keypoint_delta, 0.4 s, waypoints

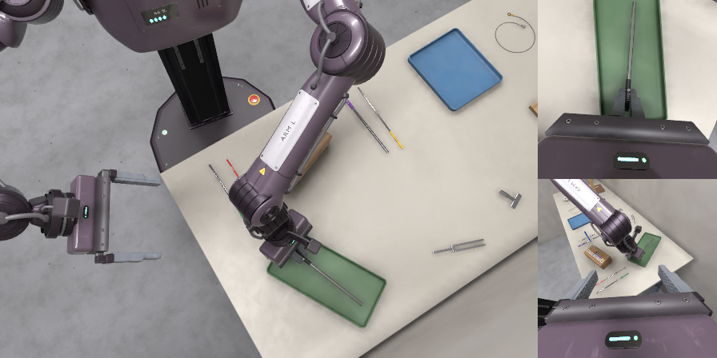R -196 665 137, 80 59 8, 7 4 -100, 110. L 60 959 110, 35 90 -27, -62 0 -79, 8. Camera 980, -1 96 29, 100 1 0

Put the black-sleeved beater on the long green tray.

R500500500500500500500500500 L500500500491500489508500511
